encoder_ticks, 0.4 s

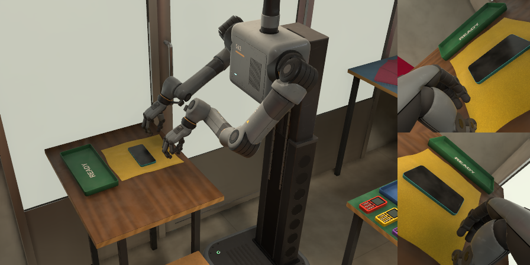R joints -41 46 -5 121 21 -35 21, 344 -395 45, 1 0 -100, 100 2 1, 22, tips 17 27 123, 25 65 124, 6 67 124, -13 40 65. L joints 37 -1 -95 85 -1 -91 107, 345 -189 51, 1 -1 -100, -100 -3 -1, 27, tips 17 -25 123, 25 -69 124, 6 -68 125, -13 -40 66. Torso joints 796. Base. Camera 1032 1304 1187, -40 -74 -53, -88 47 1
1581,2566,1988,3420,2289,1654,2292,22,17,27,123,25,65,124,6,67,124,-13,40,65,2471,2033,973,3013,2034,1015,3261,27,17,-25,123,25,-69,124,6,-68,125,-13,-40,66,796,0,0,2048

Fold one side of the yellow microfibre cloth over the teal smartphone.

1592,2536,1961,3371,2265,1688,2279,27,17,25,124,25,69,125,6,68,125,-13,40,67,2490,2012,916,2963,2062,1046,3320,27,17,-25,124,25,-69,125,6,-68,125,-13,-40,67,797,0,0,2048
